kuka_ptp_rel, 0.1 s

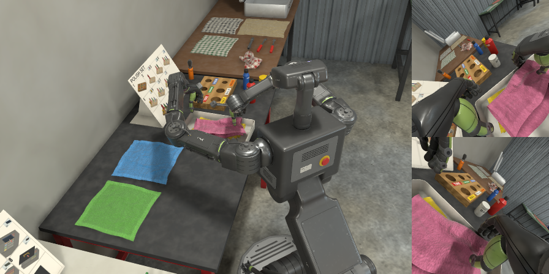R joints 105 2 -109 91 -113 97 -56, 514 2 66, 12 -9 -99, 81 -57 14, 52, tips 15 13 124, 21 80 125, 4 81 126, -13 80 122, -28 82 109. L joints 86 32 -66 63 94 -75 -24, 622 159 139, -4 -3 -100, -60 80 0, 72, tips 15 -3 125, 21 -90 125, 4 -90 126, -13 -91 122, -27 -91 109. Torso joints 341. Base. Camera -884 785 1206, 72 -32 -61, -45 -89 -6

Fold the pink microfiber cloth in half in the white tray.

R: PTP_REL {A1 0.23, A2 0.07, A3 0.17, A4 -0.02, A5 0.18, A6 0.10, A7 -0.22}
R: GRIP(52.4)
R: SET_middle({middle_x 0.3, middle_y -1.2, middle_z -0.2})
L: GRIP(71.7)
